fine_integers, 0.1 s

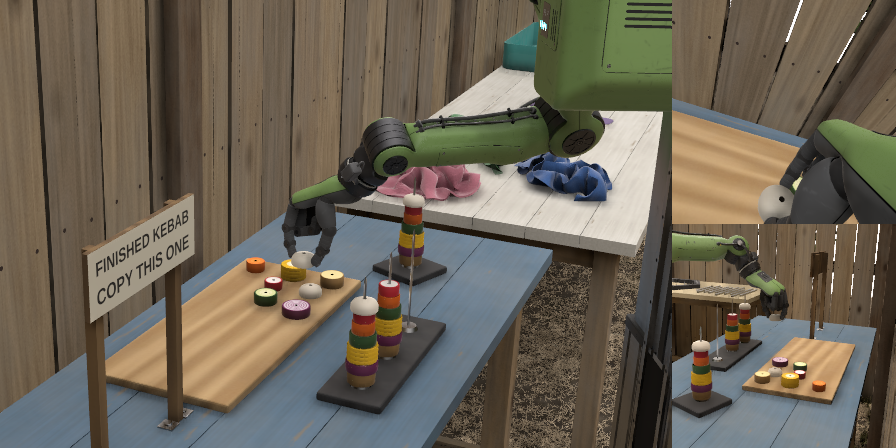R 389 -335 150, 16 13 -98, 74 -67 3, 18, tips 15 24 124, 15 70 125, 7 43 64, -10 42 57. Base. Camera 485 1280 802, -8 -93 -35, -100 8 3
38887,-33512,15032,-28069,-12550,-3040,1797,1521,2382,12410,1498,7011,12516,675,4348,6400,-1022,4171,5671,0,0,0

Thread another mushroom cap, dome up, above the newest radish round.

35073,-31077,17603,-27407,-13882,-3043,332,1554,3226,12244,1602,6155,12341,674,4446,6242,-1022,4265,5604,-19,-1,-3
